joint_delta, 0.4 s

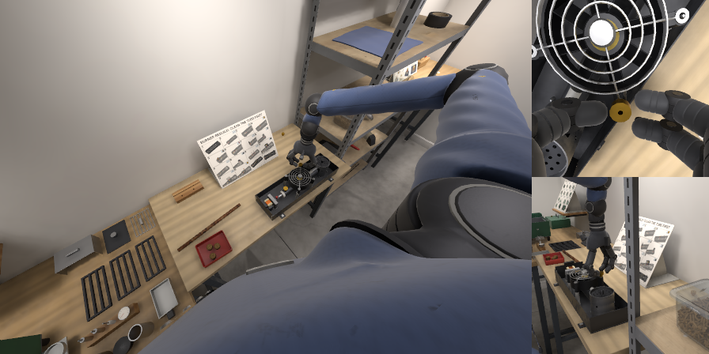R joints 79 67 -103 111 -69 -12 90, 610 -462 953, 0 0 -100, 74 67 0, 24, tips 0 -24 158, 15 23 160, -15 23 160. Torso joints 918. Base. Head -24 55. Camera 122 -39 1723, 52 -23 -82, -41 -91 0

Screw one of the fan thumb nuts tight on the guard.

R526496466498513509051500t500499500i500500500m500501500 B500500500
